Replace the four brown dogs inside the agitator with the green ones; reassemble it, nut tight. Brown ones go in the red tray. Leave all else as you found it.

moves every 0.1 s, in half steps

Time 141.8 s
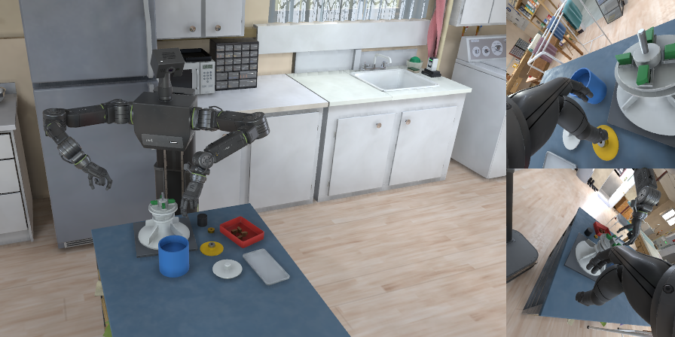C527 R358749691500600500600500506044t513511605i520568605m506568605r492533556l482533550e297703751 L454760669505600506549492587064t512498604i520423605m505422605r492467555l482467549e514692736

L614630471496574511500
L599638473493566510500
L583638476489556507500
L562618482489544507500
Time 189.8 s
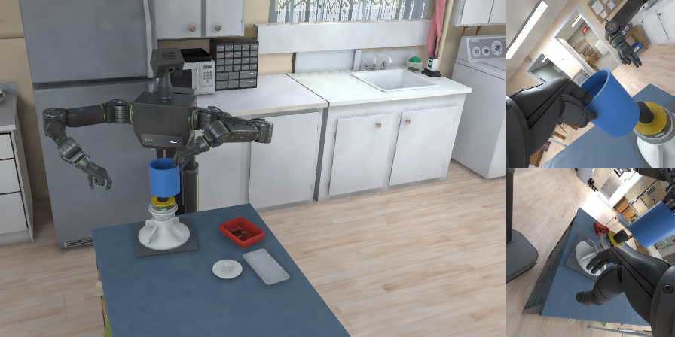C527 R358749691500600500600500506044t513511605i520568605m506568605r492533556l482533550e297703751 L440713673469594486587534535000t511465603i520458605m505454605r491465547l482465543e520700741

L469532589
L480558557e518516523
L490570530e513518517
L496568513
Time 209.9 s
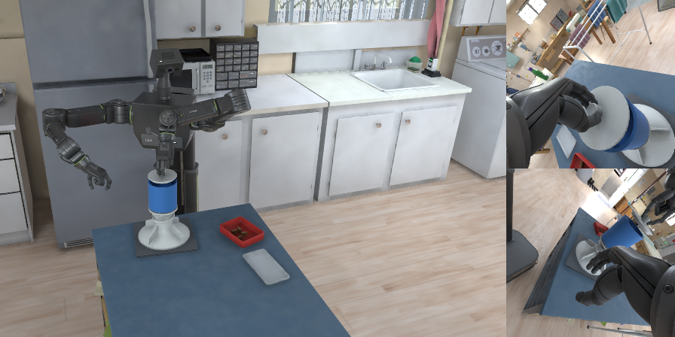C527 R358749691500600500600500506044t513511605i520568605m506568605r492533556l482533550e297703751 L424723680501600500500500600016t513474604i521445605m505445605r492464547l482465543e493667734

Lt503476490
Lm500512495
hold
hold
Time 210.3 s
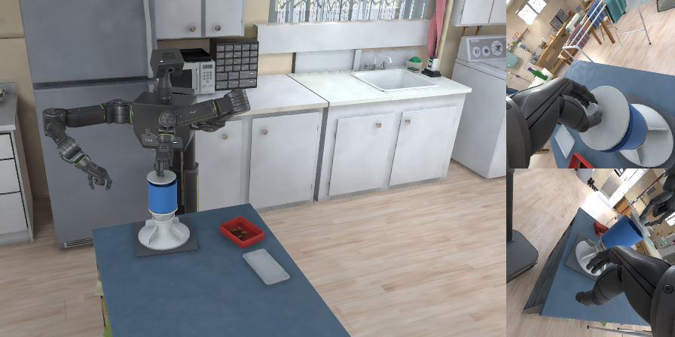C527 R358749691500600500600500506044t513511605i520568605m506568605r492533556l482533550e297703751 L423724680500600500500500600016t513474604i521445605m505445605r492464547l482465543e493667733

hold
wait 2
L504498501
hold
hold
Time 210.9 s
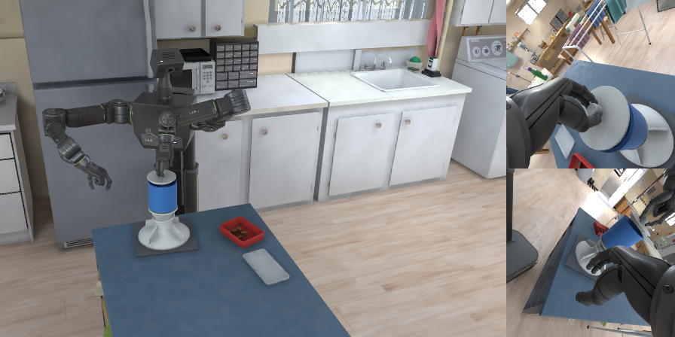C527 R358749691500600500600500506044t513511605i520568605m506568605r492533556l482533550e297703751 L423724680500600501500499600016t513474604i521445605m505445605r492464547l482465543e493667733

hold
hold
L504508508496500501500
L505516510492500499500
L505522512
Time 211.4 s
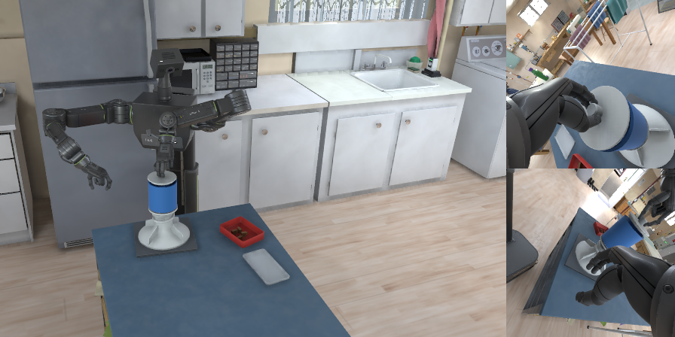C527 R358749691500600500600500506044t513511605i520568605m506568605r492533556l482533550e297703751 L424725680500600498500502600016t513474604i521445605m505445605r492464547l482465543e494668733

L503522509
L501522504t504476490
L499524502
L498526499501500498500
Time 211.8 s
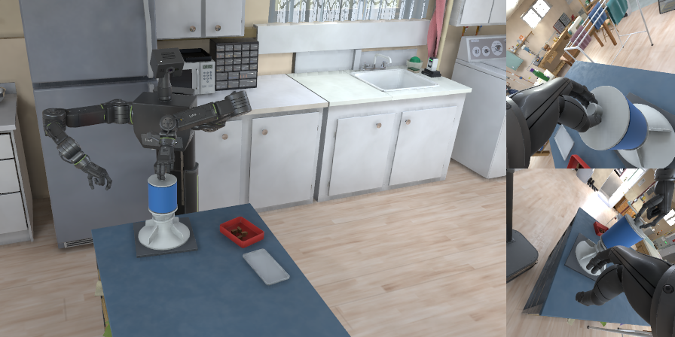C527 R358749691500600500600500506044t513511605i520568605m506568605r492533556l482533550e297703751 L424728681500600497501503600016t513474604i521445605m506445605r492464547l482465543e494669733

L496530499501500496500i496516494
L498528499t504475489m499513494
L498522499503500497500t504474489i497517494m499514494
Lt505471487i498518493m499515493
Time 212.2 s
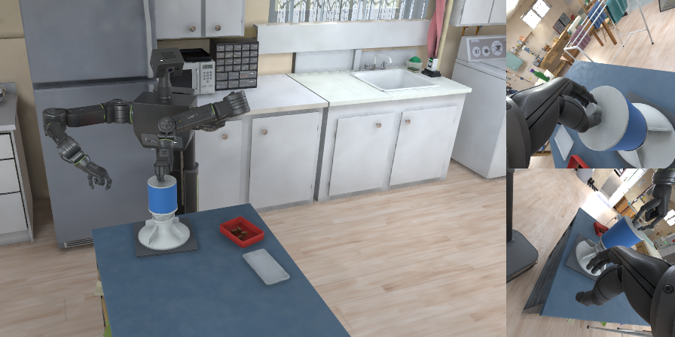C527 R358749691500600500600500506044t513511605i520568605m506568605r492533556l482533550e297703750 L423730681502600497501503600016t513474604i519445605m505446604r492464547l482465543e493669731

L502518501t504469485i498516494
hold
hold
L504518501
L504522501
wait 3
L502512501t503477490i498513496m501511495
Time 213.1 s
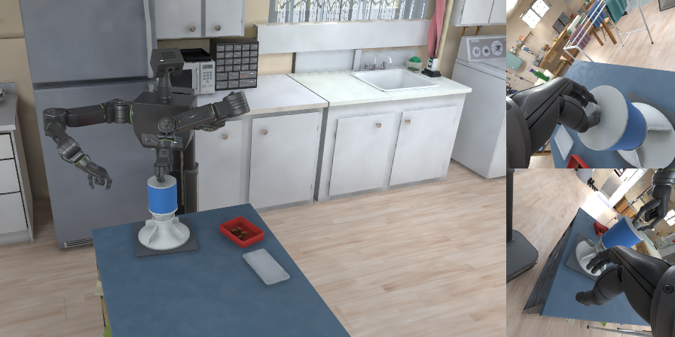C527 R358749692500600500600500506044t513511605i520568605m506568605r492533556l482533550e298703750 L423730681502600497501503600015t512473603i520445605m504445604r492464547l482465543e492670731

L502502501t501492498i499504499m500504499
L502500501t500501500i500499500m500499500
Lt500501500i500499500
Lt500501500i500498500m500498500
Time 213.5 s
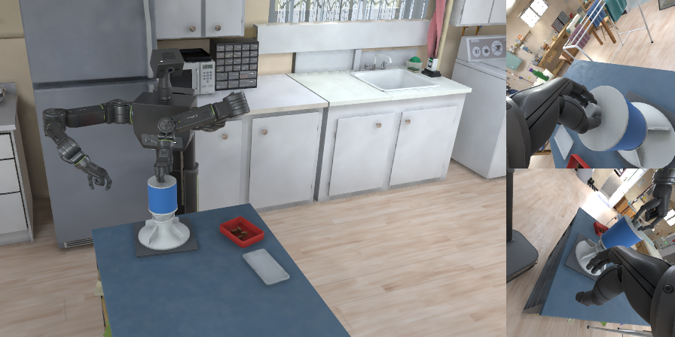C527 R358749691500600500600500506044t513511605i520568605m506568605r492533556l482533550e298703750 L423730680502600498501502600020t512476604i520443605m504444604r492464547l482465543e492670731

L503498503t500501500i500498500m500498500
L503484503t500507500i500494500m500494500r500501501l500500501e498490506
L502466507t501515501i500489501m500488501r500502503l501502502e500482513
L502436520t501519501i500484501m501484501r500501505l500502504e503468524
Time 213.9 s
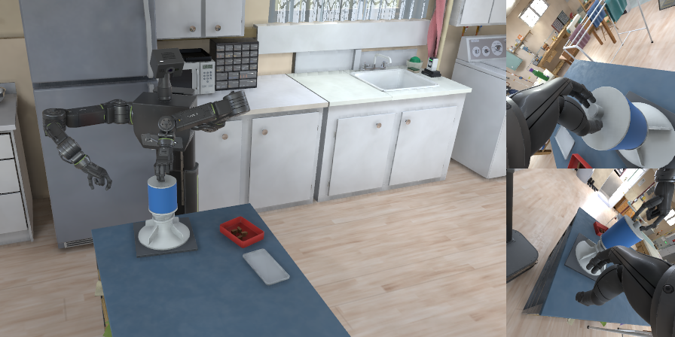C527 R358749691500600500600500506044t513511605i520568605m506568605r492533556l482533550e297703751 L423729680502600498501502600032t512482604i520437605m504438604r492465548l482466544e493669732

L502412534t501516500i500485500m501485500l500501503e501448542
L502396553i500492500m501491500r500500502l500500502e503436556
L500392565t500504500m501496500r500500502l500500501e499426569
L501408563l500500501e501438563
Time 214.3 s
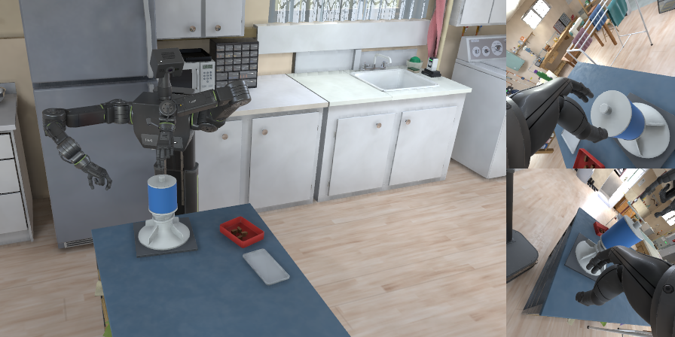C527 R358749691500600500600500506044t513511605i520568605m506568605r492533556l482533550e297703751 L423713688502600498501502600061t512497604i520424606m505424605r492466553l482467547e493660739

L500428552r500500502l500500501e501456551
L502456534r500500502l501500501
Ll501500501
L502490507l500500501
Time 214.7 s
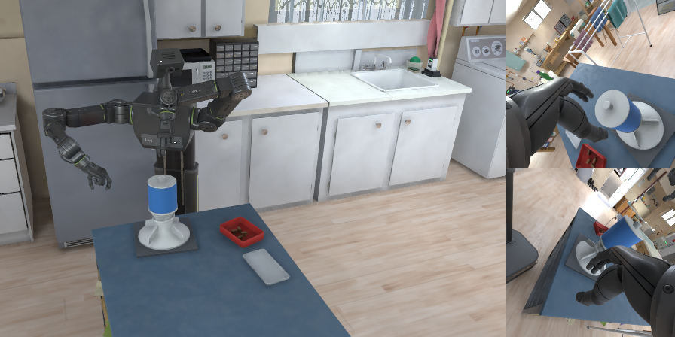C527 R358749691500600500600500506044t513511605i520568605m506568605r492533556l482533550e297703750 L424706693502600498501502600062t512498605i520424606m505424605r492466555l482467548e493654746

Lr500500501l500500502
hold
hold
hold
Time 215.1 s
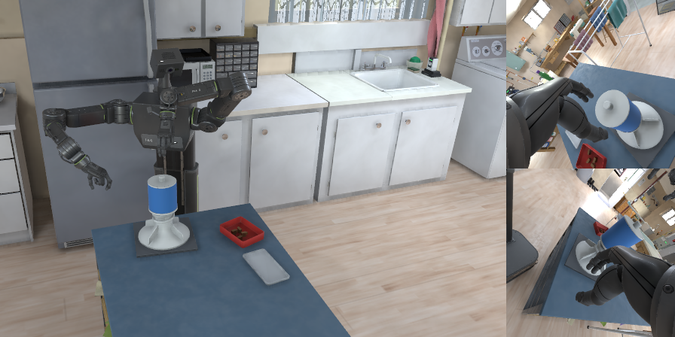C527 R358749691500600500600500506044t513511605i520568605m506568605r492533556l482533550e297703751 L424705693502600498501502600062t512498605i520424606m505424605r492466555l482467550e494654746

hold
hold
hold
hold
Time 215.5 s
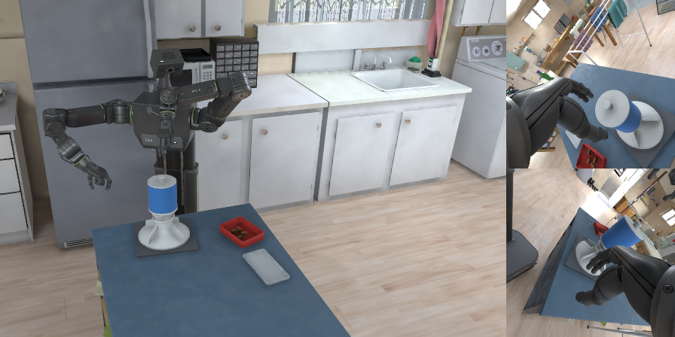C527 R358749691500600500600500506044t513511605i520568605m506568605r492533556l482533550e297703751 L424706693502600498501502600062t512498605i520424606m505424605r492466556l482467550e493654746

done
